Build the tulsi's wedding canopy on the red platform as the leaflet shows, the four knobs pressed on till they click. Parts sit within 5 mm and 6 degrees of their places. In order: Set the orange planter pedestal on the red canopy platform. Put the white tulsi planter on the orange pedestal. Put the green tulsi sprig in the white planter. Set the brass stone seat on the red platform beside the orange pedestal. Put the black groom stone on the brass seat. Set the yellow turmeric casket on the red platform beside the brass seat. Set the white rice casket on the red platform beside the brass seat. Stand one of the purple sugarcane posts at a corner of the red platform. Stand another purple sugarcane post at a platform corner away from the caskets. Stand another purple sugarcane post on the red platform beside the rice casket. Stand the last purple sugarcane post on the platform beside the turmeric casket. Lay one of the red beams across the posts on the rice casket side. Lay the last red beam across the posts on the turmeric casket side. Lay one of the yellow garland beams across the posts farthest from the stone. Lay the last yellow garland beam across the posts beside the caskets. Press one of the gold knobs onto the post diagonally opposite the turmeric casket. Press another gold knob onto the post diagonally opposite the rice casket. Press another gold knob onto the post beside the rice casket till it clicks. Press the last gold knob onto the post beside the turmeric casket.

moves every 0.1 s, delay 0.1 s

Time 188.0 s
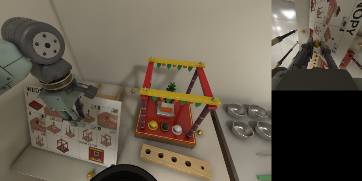C545 R459577300499600500511500599022e417537223 E486544

R550466519500503499500e503486564
R553467519500504499500e514475557
R554469520501504499500e520474556
R555472521501503500500e525477558
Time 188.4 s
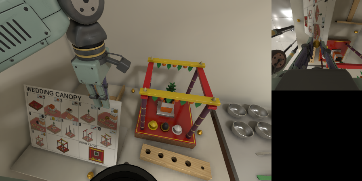C545 R480562308500600500516500599022e418531248 E486544

R555476522500503499500e527486563
R557481525500503499500e532493569
R557486528501503499500e536499571
R557490530501503500500e542499563
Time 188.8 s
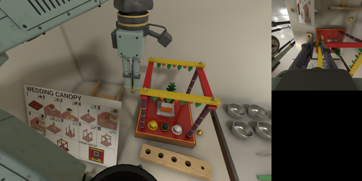C545 R503552317500600500521500598022e430523275 E486544

R556492531501503499500e547503560
R556494533501503499500e550500550
R554496534501502499500e551502543
R554496535501502500500e555504539
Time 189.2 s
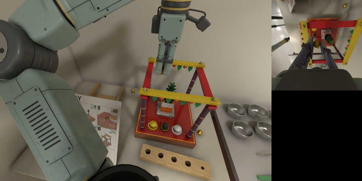C545 R526548329500600499525501597022e449523299 E486544

R555498536e557503532
R554500536501501499500
R554501536502501499500
R551504535
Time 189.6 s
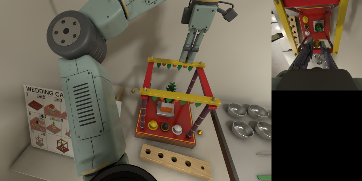C545 R549546343500600499527501596022e473524313 E486544

R545507532
R537512527
R529516522
R518517515
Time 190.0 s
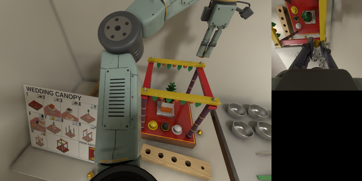C545 R568549356500600500528500596022e495525318 E486544

R508514509
R502509504
hold
R500502501
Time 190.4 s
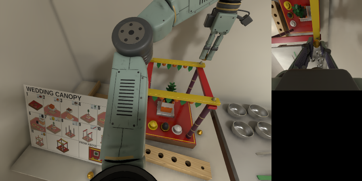C545 R574554360500600501528499596022e500528320 E486544

hold
hold
hold
R499501500
R498502500499500500500
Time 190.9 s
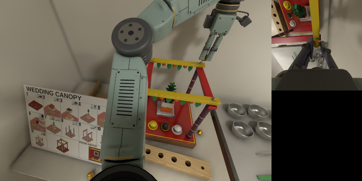C545 R574555360501600501528499596022e500529320 E486544

R498502501
R498502502
R499503501
R500504500
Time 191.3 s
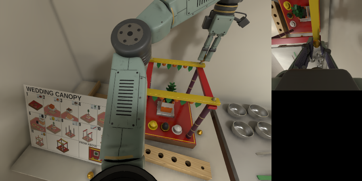C545 R573556360501600500528500596022e499529320 E486544

R500505500
R500506500
R499506500
R500506500
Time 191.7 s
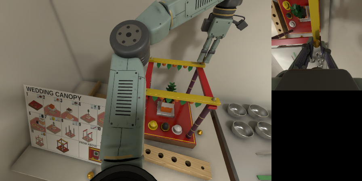C545 R573558360501600500528500596022e499530321 E486544

R500505500
R500506500
R500506500
R500508500
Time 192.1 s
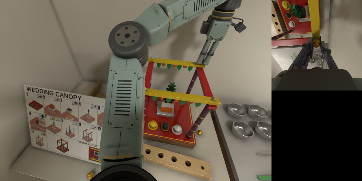C545 R573560360501600500528500596022e498531321 E486544

R500510501499500501500
R500513501
R500501501500500500500
R500500502500500500500
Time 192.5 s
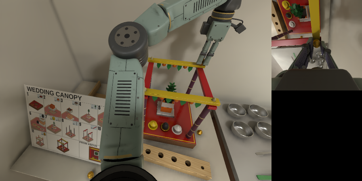C545 R573560360501600500527500596022e498531322 E486544

R500500501
hold
hold
hold
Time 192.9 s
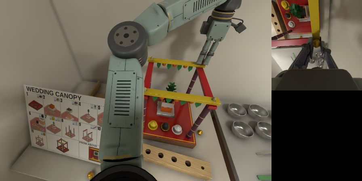C545 R573560360501600501528499596022e497531321 E486544

R500500500499500501518
hold
hold
hold
hold
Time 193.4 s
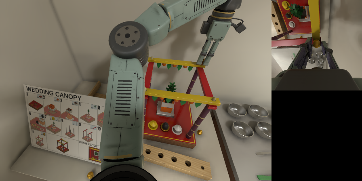C545 R573560360500600500528500596034e498531321 E486544

hold
hold
R497496500
R493491500499499500500
R482489500499497500500
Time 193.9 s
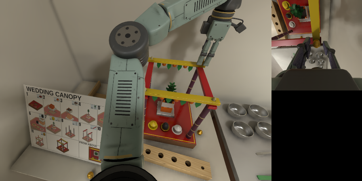C545 R572559360500600500528500596040e498530321 E486544

R472491501499496500505
R460492502500493499500
R453492502500491498500
R448493501499489498500
